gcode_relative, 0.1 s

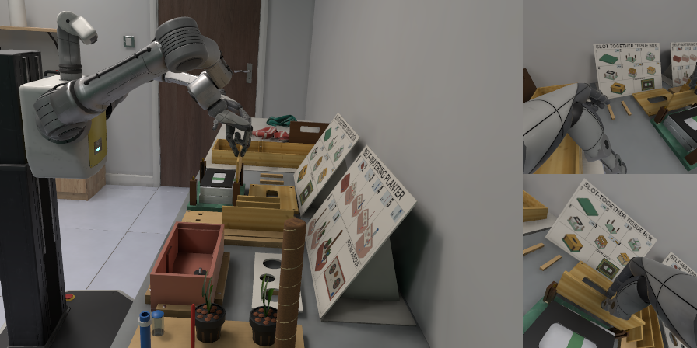R 573 -33 165, 7 -1 -100, 99 -13 7, 0, tips 17 42 134, 18 57 135, 7 49 68, -11 47 60. L 553 301 177, -6 -58 -81, -99 12 -1, 104, tips 8 13 132, 25 -114 134, 7 -114 134, -11 -116 130. Base. Camera 492 -1413 539, 11 95 -30, 99 -9 5

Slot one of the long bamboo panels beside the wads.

T1 G91 G1 X0.0 Y0.1 Z-9.6 A0.0 B0.0 C0.0 S0.5
